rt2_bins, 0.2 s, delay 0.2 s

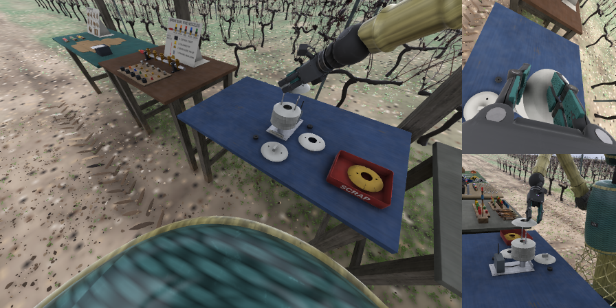R 769 62 279, 43 58 -69, 89 -39 23, 43. Base. Camera 121 30 557, 60 26 -76, 40 -92 0

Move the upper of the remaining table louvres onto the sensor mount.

0 128 128 117 128 128 128 172 128 128 128
